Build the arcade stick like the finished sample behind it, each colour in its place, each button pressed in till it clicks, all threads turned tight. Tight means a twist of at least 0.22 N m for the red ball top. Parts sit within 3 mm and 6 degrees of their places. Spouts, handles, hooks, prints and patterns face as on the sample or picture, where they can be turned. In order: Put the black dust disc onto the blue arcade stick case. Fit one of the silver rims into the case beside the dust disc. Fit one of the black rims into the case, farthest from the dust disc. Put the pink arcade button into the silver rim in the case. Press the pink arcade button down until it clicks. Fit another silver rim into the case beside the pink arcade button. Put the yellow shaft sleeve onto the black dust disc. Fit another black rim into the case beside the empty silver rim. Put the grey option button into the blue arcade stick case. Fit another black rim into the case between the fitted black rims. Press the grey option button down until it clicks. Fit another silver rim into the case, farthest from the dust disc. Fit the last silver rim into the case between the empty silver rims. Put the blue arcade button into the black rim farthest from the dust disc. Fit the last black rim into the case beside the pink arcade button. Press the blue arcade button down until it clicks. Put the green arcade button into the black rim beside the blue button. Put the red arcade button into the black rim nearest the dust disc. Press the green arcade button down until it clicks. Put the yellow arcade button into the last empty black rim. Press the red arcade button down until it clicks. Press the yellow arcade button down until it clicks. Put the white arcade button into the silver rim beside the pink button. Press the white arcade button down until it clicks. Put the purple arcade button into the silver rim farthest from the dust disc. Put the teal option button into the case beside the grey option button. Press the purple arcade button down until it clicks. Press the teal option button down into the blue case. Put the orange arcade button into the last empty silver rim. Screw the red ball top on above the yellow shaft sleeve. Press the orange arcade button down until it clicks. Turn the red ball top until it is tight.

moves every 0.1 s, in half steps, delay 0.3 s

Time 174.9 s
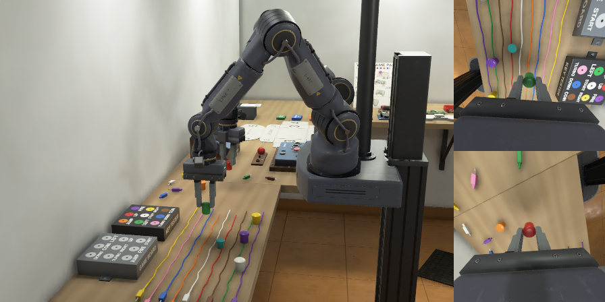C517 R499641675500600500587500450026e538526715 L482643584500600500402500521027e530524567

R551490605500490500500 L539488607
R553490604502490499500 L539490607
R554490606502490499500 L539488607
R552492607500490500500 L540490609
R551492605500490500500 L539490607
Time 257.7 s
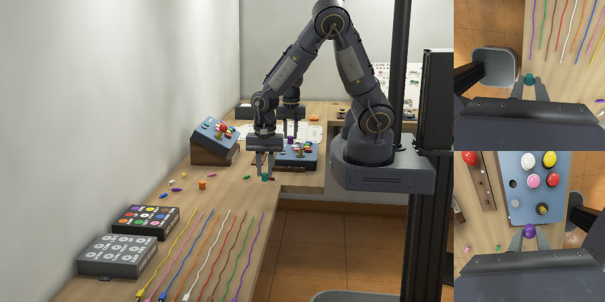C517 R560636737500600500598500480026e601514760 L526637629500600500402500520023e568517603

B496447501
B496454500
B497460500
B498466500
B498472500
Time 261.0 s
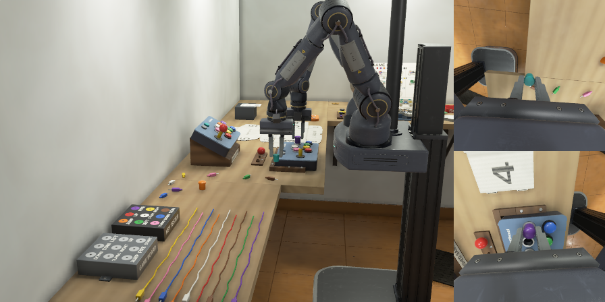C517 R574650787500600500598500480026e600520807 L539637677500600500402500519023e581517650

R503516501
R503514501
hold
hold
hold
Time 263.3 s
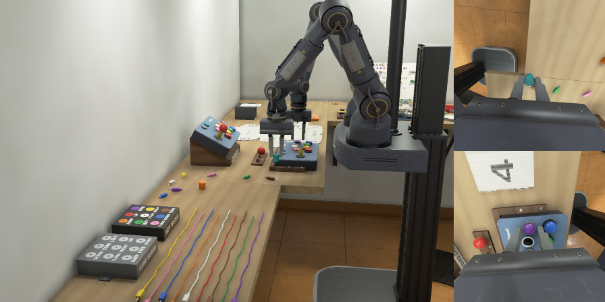C517 R574651786500600500598500481034e599521806 L539637677500600500402500519023e581517650

hold
hold
R502504499
R502512499
R502518499
R502522499
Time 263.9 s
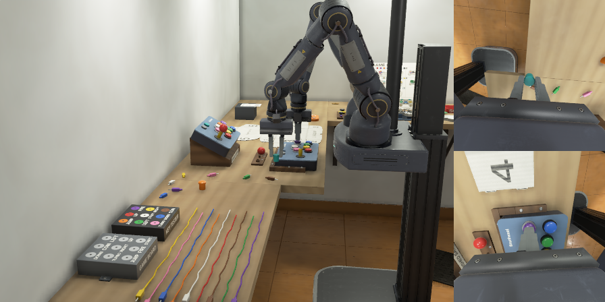C517 R574651786500600500598500480000e599521806 L539637677500600500402500519023e581517650

R503524501
hold
hold
R503526501
hold
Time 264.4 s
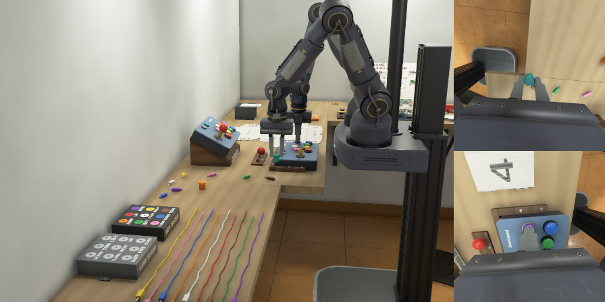C517 R574652786500600500598500481000e597521806 L540637677500600500402500519023e581517650

hold
R501514502 L503496514
R501500502 L507496532
R496478508 L511494557
R491454516500500500540 L517492574
R478450535501500502540 L521492592
R464460555501500502540 L523496604
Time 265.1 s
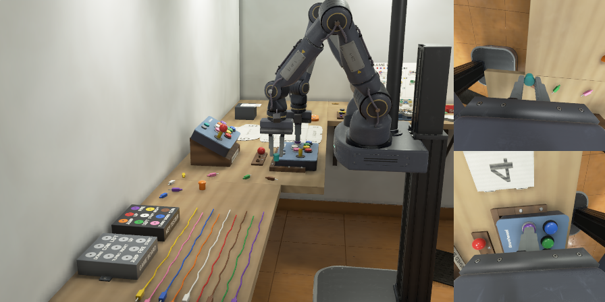C517 R574652786500600500598500480000e598522806 L540637680500600500402500519023e581518652

R453474567500500500540 L523500610
R453482565500500500540 L522504607
R464490550500500500535 L521506605
R474494536 L521508605
R486498522 L521512605
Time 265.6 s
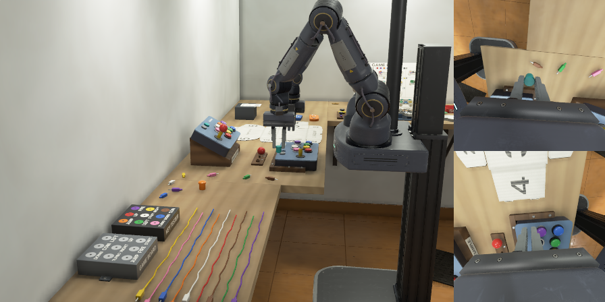C517 R566642797500600500598500480015e608519813 L545636704500600500402500519023e575518663

R493498511 L523514604
L523518604
L523520602502502499500
L520520595
L518520589
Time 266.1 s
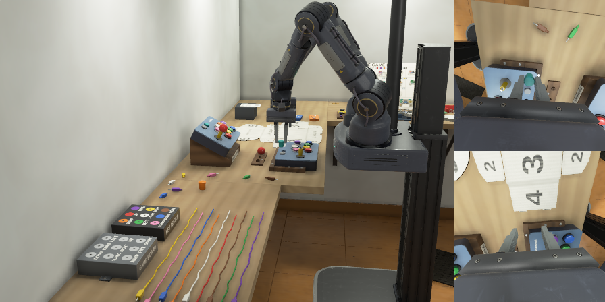C517 R560641806500600500598500480050e608521816 L550638731500600499402500519023e569521683

L516518571501500502500
L511514551
L505508528
L502502512
L503500503
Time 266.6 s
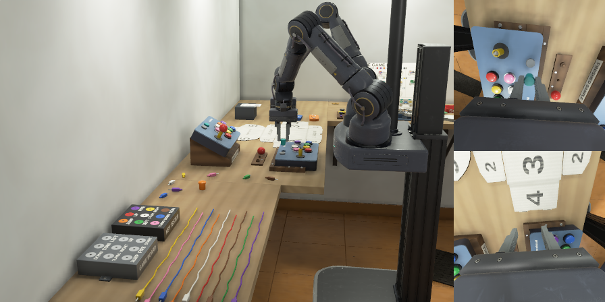C517 R560641806500600500598500480050e608521816 L555644755500600500402500520023e566529702

hold
hold
hold
hold
hold
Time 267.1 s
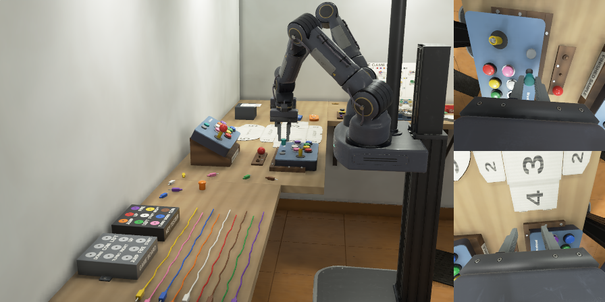C517 R560641806500600500598500480050e608521816 L556645760500600500402500520023e566530706

R501498497 L500498494
hold
hold
L501500497
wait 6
L502506499
L504512499
L504518499
L502520499
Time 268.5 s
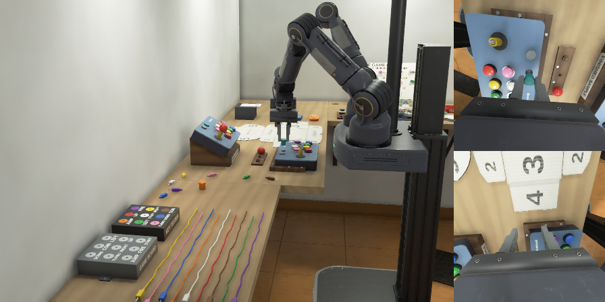C517 R560641806500600500598500480050e608521816 L555645759500600500402500520023e566530705

L502520499
L501516497
L501512497
L501512497
L501514497
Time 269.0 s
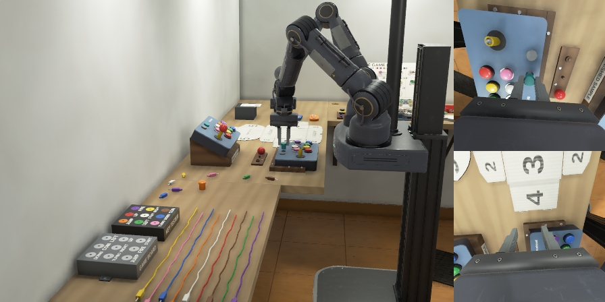C517 R560641806500600500598500480050e608521816 L556650760500600500402500520023e565533708

L501516497
L501518497
L502518499
hold
L501504497
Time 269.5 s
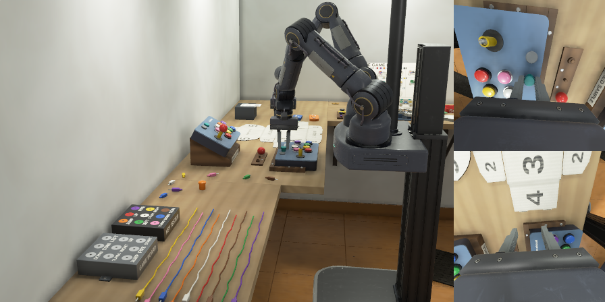C517 R560641806500600500598500480050e608521816 L556654759500600500402500520023e564535710

hold
hold
L501502497500500500510
L501502497500500500509
hold
R501498497
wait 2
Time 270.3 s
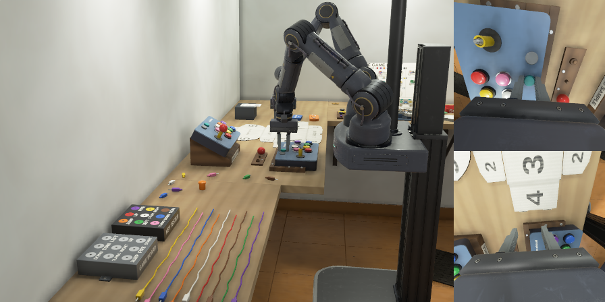C517 R560641806500600500598500480050e608521816 L555656759500600500402500520023e563536711

L499498498
L499492498
L499484498
L502482499
L504486499
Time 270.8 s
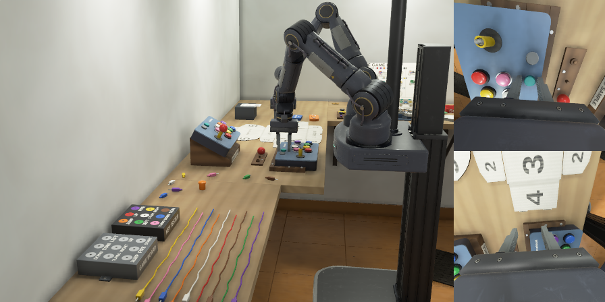C517 R560641806500600500598500480050e608521816 L556656759500600500402500520032e564536711

hold
hold
L501498497500500500469
hold
hold
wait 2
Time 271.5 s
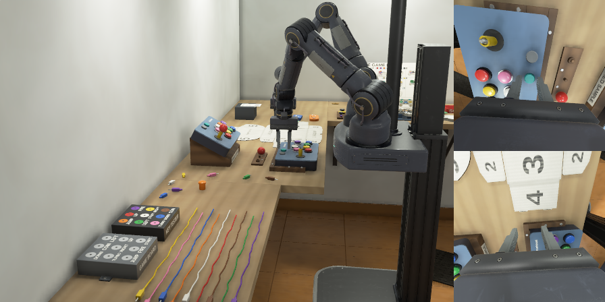C517 R560641806500600500598500480050e608521816 L556653759500600500402500520032e564534710

hold
L502500499
L502508499
L501518497
L501524497
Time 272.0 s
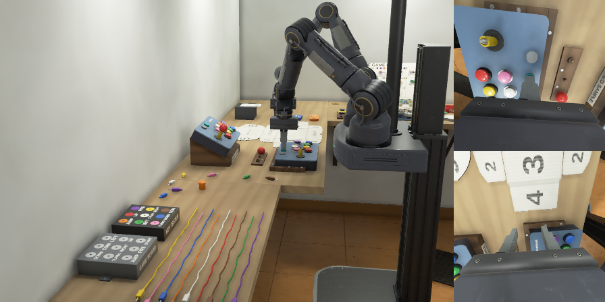C517 R560641806500600500598500480050e608521816 L556653759500600500402500520000e564534710

L501528497
L501530497
hold
hold
hold
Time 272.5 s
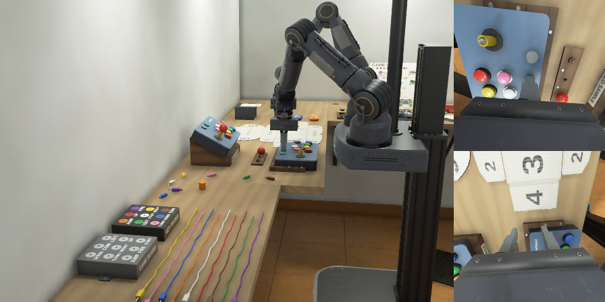C517 R560641806500600500598500480050e608521816 L556654760500600500402500520000e564535710

R496498495500496500500 L501516497
R490500491500490500500 L499500496
R484502484500482500500 L494478489
R479502476500474500500 L483456481500500500540
R476504468500470500500 L465456461500500500540
R472506467500466500500 L444472441500500500540
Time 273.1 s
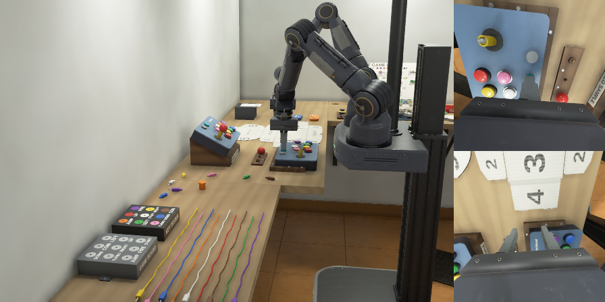C517 R559641805500600500599500483050e607522816 L556654760500600500402500520000e564535710

R468510469500464500500 L428488425500500500540
R467512465500464500500 L419492418500500500540
R469512466500466500500 L419494418501500502528
R467512467501464502500 L418496416
R470514468501464502500 L419498418
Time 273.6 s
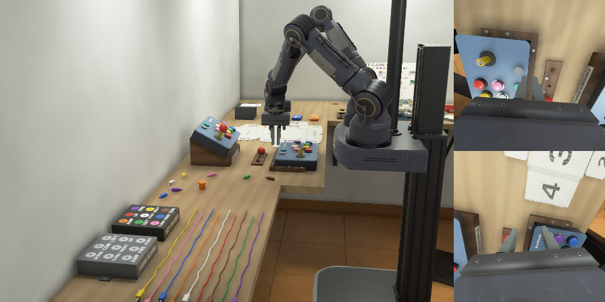C517 R552643798500600500599500511050e600525816 L544646749500600500402501520018e561531697

R470516468500464500500 L419500418
R467518467500464500500 L416502417500500500500
R468518469500466500500 L419504420
R471518470500468500500 L419508420
R474516473500472500500 L419510420
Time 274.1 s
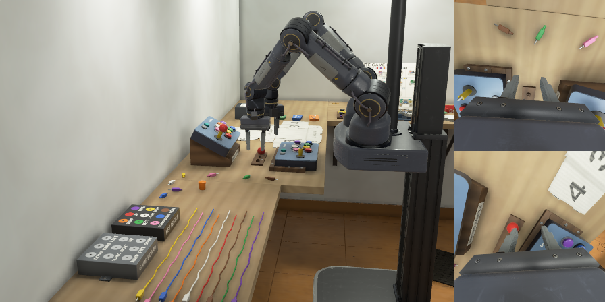C517 R543647790500600500591500542050e591531815 L522646727500600500402500520046e556533680

R480512479499478503500 L421512419
R486510484499482503500 L419512418
R493504492500490500500 L420514422
R498502494500496500500 L421518424
L422520421
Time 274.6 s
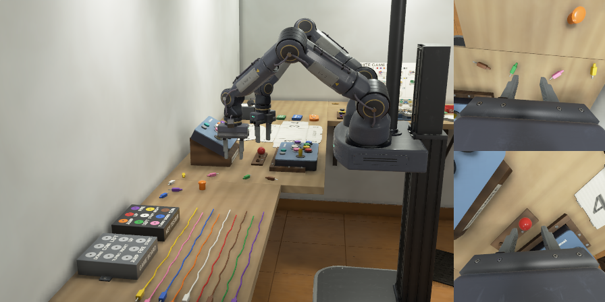C517 R535652783500600500576500565050e583538813 L501648706500600500402500520046e550541669

L428520425
R503498501500500500500 L442516442
L458512457
L477506476
L490502489
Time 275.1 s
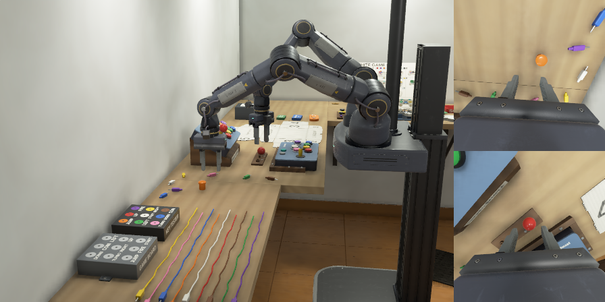C517 R534652781500600500573500568050e582539813 L480653686501600500402501520046e544555662

L497498497
hold
hold
hold
hold
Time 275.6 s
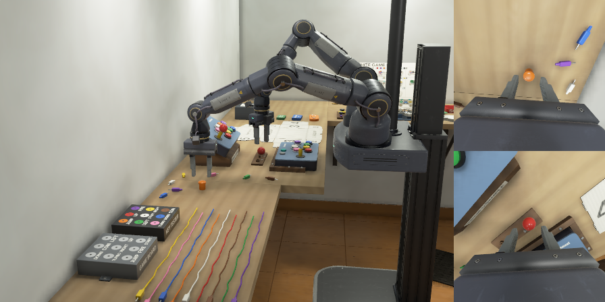C517 R534652781500600500573500569050e582539813 L474655680500600500402500520046e542562661

R503500501 L503498503
hold
L503498503
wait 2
R501508502 L503508501
R500518500 L503520503
R500532500 L505530502
